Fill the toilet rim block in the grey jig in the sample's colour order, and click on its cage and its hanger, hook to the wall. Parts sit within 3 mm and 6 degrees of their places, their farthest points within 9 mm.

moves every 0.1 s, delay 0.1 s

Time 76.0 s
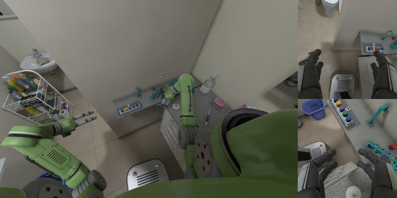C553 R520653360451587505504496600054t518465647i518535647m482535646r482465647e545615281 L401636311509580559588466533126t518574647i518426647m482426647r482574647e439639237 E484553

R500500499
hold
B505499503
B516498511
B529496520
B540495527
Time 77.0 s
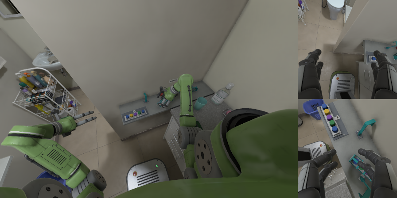C553 R521654360451587505504496600054t518465647i518535647m482535646r482465647e545615280 L401637311509580559588466533126t518574647i518426647m482426647r482574647e439639237 E484553

B512498509
hold
hold
hold
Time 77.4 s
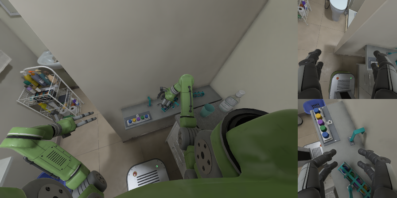C553 R521654358451587505504497600054t518465647i518535647m482535646r482465647e546615277 L402637309509580559588466533126t518574647i518426647m482426647r482574647e440639234 E484553

hold
hold
hold
hold
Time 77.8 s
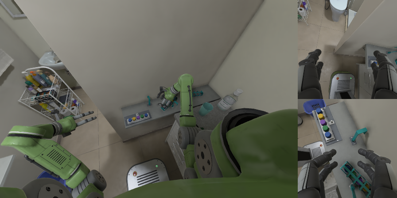C553 R521653360451587505504496600054t518465647i518535647m482535646r482465647e545615282 L401636312509580559588466533126t518574647i518426647m482426647r482574647e438639238 E484553

hold
hold
hold
R505498502500500499500
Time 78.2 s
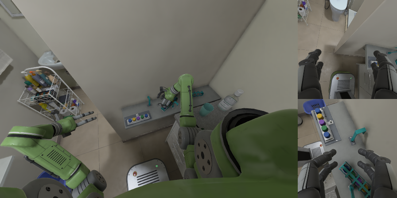C553 R521653359451587505504496600054t518465647i518535647m482535646r482465647e545615281 L402636311509580559588466533126t518574647i518426647m482426647r482574647e439639237 E484553

R512496507500499498500
R525492512500498495500
R536490515501498493500
R544489518501498492500
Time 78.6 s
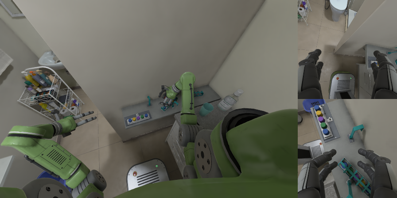C553 R526652362454589505502496600054t518465647i518535647m482535646r482465647e547613284 L401637311509580559588466533126t518574647i518426647m482426647r482574647e439639238 E484553

R547491519501497491500
R548493520501497491500
R549497521501497490500
R549500521501497490500e515497526 Le500499501
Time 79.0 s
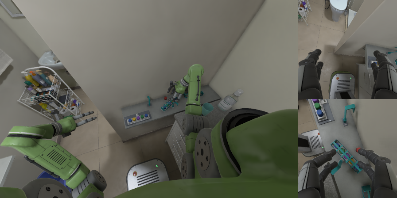C553 R542649369463593504498495600054t518465647i518535647m482535646r482465647e551607294 L401636311509580559588466533126t518574647i518426647m482426647r482574647e439639237 E484553

R548503521501497490500
R548506521502497490500
R548508520502497490500
R547511519502497490500
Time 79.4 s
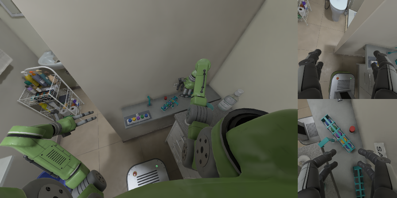C553 R565650379476597503493495600054t518465647i518535647m482535646r482465647e558605305 L401636311509580559588466533126t518574647i518426647m482426647r482574647e439638237 E484553

R547513520502497490500
R546515520502497491500
R545515520502498491500
R542517518502498490500
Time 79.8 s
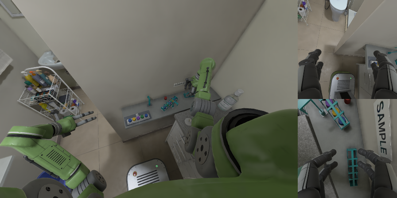C553 R582654387487599504488495599054t518465647i518535647m482535646r482465647e565605314 L401636311509580559588466533126t518574647i518426647m482426647r482574647e439638237 E484553

R537517516502498491500
R524516510502498494500
R512513505
R504508501
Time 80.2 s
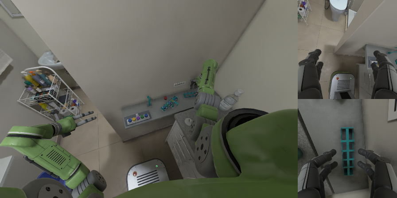C553 R600662394497600504484495599054t518465647i518535647m482535646r482465647e571602320 L401636311509580559588466533126t518574647i518426647m482426647r482574647e438638237 E484553

R500503500
hold
hold
hold
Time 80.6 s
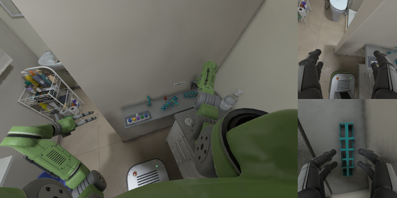C553 R601665395499600505484495598054t518465647i518535647m482535646r482465647e571603321 L401636311509580559588466533126t518574647i518426647m482426647r482574647e439638237 E484553

hold
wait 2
R498498498
hold
hold
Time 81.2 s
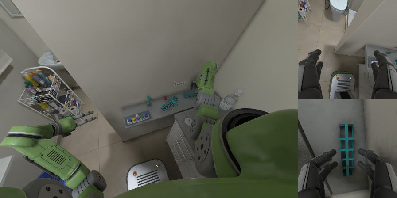C553 R600664395499600506484494598054t518465647i518535647m482535646r482465647e571603321 L401636311509580559588466533126t518574647i518426647m482426647r482574647e439638237 E484553

hold
R500503499
R499507499499500499500
R499512499
R499513500
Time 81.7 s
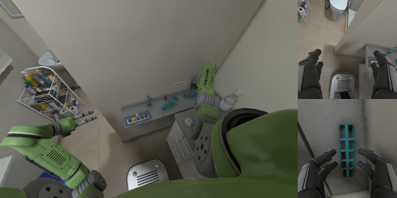C553 R600666395499600505484495599054t518465647i518535647m482535646r482465647e571603321 L401636311509580559588466533126t518574647i518426647m482426647r482574647e439638237 E484553

R499513499
R499509498
R500505498
hold
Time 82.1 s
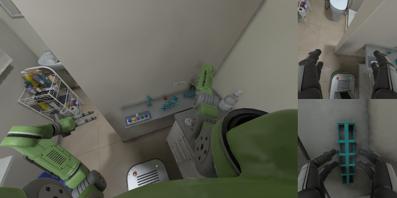C553 R600671395499600504484496599054t518465647i518535647m482535646r482465647e571605321 L401636311509580559588466533126t518574647i518426647m482426647r482574647e439638237 E484553

hold
hold
Rt500505500i500495500m500495500r500505500
hold
Rt500505500i500495500m500495500r500505500
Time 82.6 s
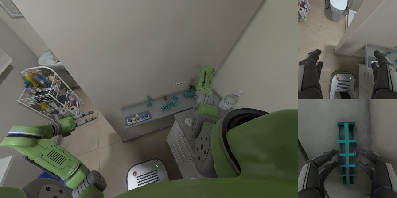C553 R600672395500600505484495599052t518466647i518534647m482534647r482466647e571605321 L401636311509580559588466533126t518574647i518426647m482426647r482574647e439638237 E484553

Rt500505500i500495500m500495500r500505500
Rt500505500i500495500m500495500r500505500
Rt500504499i500494499m500495499r500505499
Rt500511496i500483495m500483495r500516495
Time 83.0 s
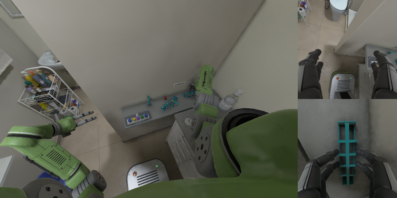C553 R600672395500600505484495599038t518473647i518528647m482527646r482473646e571605321 L401636311509580559588466533126t518574647i518426647m482426647r482574647e439638237 E484553

Rt500519493i500473490m500473490r500527490
R499495499
R499489499m500476491r500525491
R499484499t500516495i500476492m500477492r500524492
R499480498t500515495i500477492r500523492
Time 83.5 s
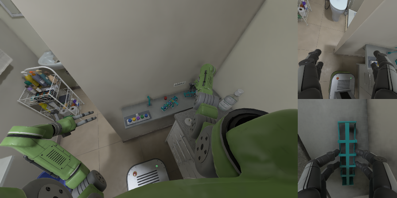C553 R600669395500600505484495599035t518475646i518526646m482526646r482474646e571604321 L401636311509580559588466533126t518574647i518426647m482426647r482574647e439638237 E484553

R499483498m500479493r500522493
R499490499t500514496i500478493r500521493
hold
hold
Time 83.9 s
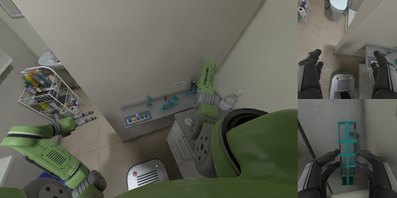C553 R600664395500600505484495599036t518475646i518526646m482526646r482474646e571603321 L401636311509580559588466533126t518574647i518426647m482426647r482574647e439638237 E484553

R494495496i500479494m500480494
R487491492e492510492
R475484486500499500500t500513496i500480494m500481494r500520494e486516487
R465479481500498500500e481515483
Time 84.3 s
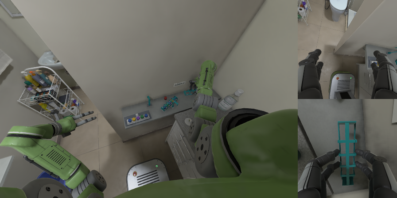C553 R597662394500600505484495599036t518475646i518526646m482526646r482474646e569604319 L401636311509580559588466533126t518574647i518426647m482426647r482574647e438638237 E484553

R458475478500498500500m500482494r500519494 Le498501501
R455475476499498500500i500481494m500482495
R454476476499498500500t500512497r500518495
R453477476499498500500
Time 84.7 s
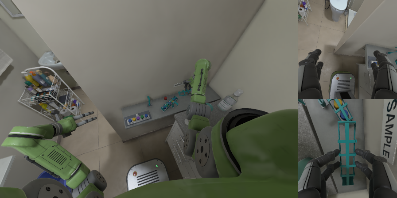C553 R580653385500600505481495598036t518475646i518526646m482526646r482474646e560611311 L401637311509580559588466533126t518574647i518426647m482426647r482574647e439639237 E484553

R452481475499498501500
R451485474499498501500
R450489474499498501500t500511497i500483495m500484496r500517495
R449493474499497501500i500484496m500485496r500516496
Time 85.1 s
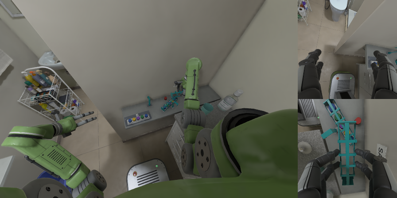C553 R561646375500600506478495597036t518474646i518526646m482526646r482474646e551610301 L401637311509580559588466533126t518574647i518426647m482426647r482574647e438639237 E484553

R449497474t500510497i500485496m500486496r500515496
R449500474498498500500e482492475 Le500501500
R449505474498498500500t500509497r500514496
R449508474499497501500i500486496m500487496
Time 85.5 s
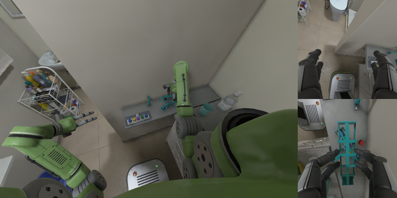C553 R543645367500600505475495597036t518474646i518526646m482526646r482474646e543609291 L402637311509580559588466533126t518574647i518426647m482426647r482574647e439640238 E484553

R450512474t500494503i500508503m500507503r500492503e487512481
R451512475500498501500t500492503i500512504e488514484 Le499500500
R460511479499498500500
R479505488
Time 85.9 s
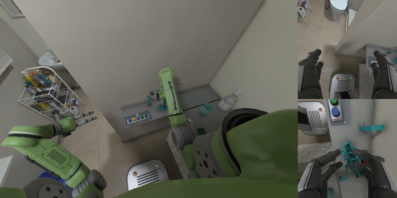C553 R523649356500600505472496596028t518477646i518521646m482521646r482479646e538612282 L401637311509580559588466533126t518574647i518426647m482426647r482574647e438639238 E484553

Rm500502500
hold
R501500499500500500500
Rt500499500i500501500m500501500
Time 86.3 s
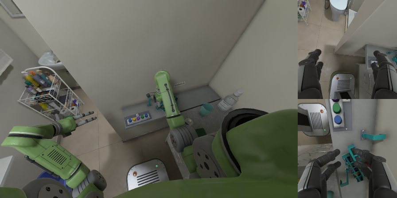C553 R517651354500600504471496596034t518475647i518525647m482525647r482475647e537613281 L402637311509580559588466533126t518574647i518426647m482426647r482574647e439639238 E484553

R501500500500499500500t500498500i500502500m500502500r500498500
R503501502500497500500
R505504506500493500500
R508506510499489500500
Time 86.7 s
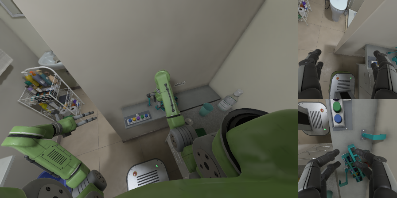C553 R517651354500600504470496595037t518473647i518526647m482527647r482473647e537613281 L401637311509580559588466533126t518574647i518426647m482426647r482574647e439639238 E484553

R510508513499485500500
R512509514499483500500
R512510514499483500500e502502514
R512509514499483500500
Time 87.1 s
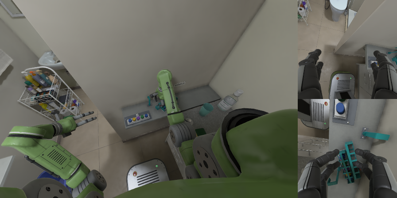C553 R521655359500600502452498588038t518473647i518527647m482527647r482473647e537615286 L401637311509580559588466533126t518574647i518426647m482426647r482574647e439639238 E484553

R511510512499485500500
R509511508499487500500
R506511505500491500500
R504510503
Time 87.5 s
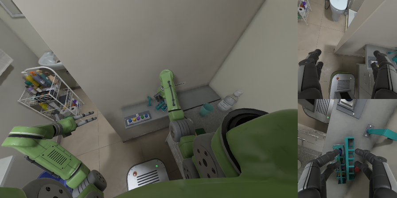C553 R525659364500600500434500575038t518473647i518527647m482527647r482473647e538616291 L401637311509580559588466533126t518574647i518426647m482426647r482574647e439640237 E484553

R502508501
hold
hold
R500500499
hold
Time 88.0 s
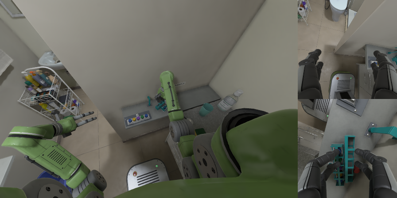C553 R526663365499600500431500573038t518473647i518527647m482527647r482473647e538618291 L401637311509580559588466533126t518574647i518426647m482426647r482574647e439640237 E484553

R502500500500501499500t500504500i500495500m500496500r500505500
R505500502500502499500t500509500i500494500m500490500r500506500
R507502503500503499500t500507500m500493500r500506500
R508503504t500505500i500494500m500495500r500506500
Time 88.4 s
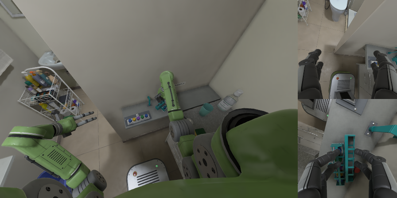C553 R527663366500600500432500574031t518477647i518524647m482524647r482476647e538618292 L401637311509580559588466533126t518574647i518426647m482426647r482574647e439640237 E484553

R507504503i500497500
R504505501t500508497i500488496m500488496r500512496
R502506499t500502500i500497500m500497500r500503500
R501506499t500508498i500488496m500488496r500512496
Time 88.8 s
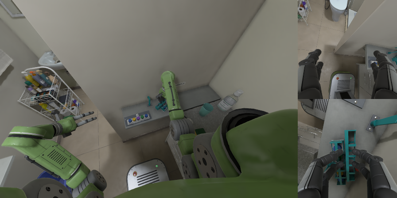C553 R529665367501600500434501575019t518483646i518517646m482517646r482483646e539619292 L401637311509580559588466533126t518574647i518426647m482426647r482574647e439640237 E484553

R500506499t500497502i500503502m500504502r500497502
R500505499t500498501i500503501r500497501
R500503499i500506502r500494502
hold
